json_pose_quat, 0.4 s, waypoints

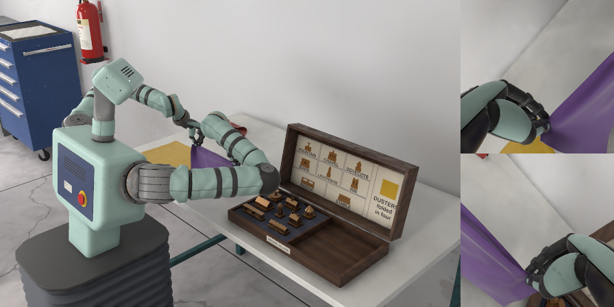R 499 -86 144, 0 0 -100, 100 -1 0, 0, tips 12 37 102, 19 47 105, 3 47 104. L 504 139 143, 0 0 -100, -100 0 0, 0, tips 15 -37 103, 19 -48 105, 4 -42 102. Base. Camera -559 -1291 953, 59 68 -43, 75 -66 -3
{"right": {"position": [0.499, -0.086, 0.144], "rotation": [0.002, -0.709, -0.705, -0.001], "gripper": 0.000, "thumb": [0.012, 0.037, 0.102], "index": [0.019, 0.047, 0.105], "middle": [0.003, 0.047, 0.104]}, "left": {"position": [0.504, 0.139, 0.143], "rotation": [0.001, 0.707, -0.707, 0.001], "gripper": 0.000, "thumb": [0.015, -0.037, 0.103], "index": [0.019, -0.048, 0.105], "middle": [0.004, -0.042, 0.102]}, "base": [0.000, 0.000, 0.000]}

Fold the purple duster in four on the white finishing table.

{"right": {"position": [0.490, -0.086, 0.158], "thumb": [0.017, 0.063, 0.087], "index": [0.016, 0.028, 0.095], "middle": [0.004, 0.039, 0.100]}, "left": {"position": [0.493, 0.139, 0.158], "rotation": [0.002, 0.704, -0.710, -0.004], "thumb": [0.017, -0.063, 0.087], "index": [0.017, -0.028, 0.095], "middle": [0.004, -0.040, 0.100]}}
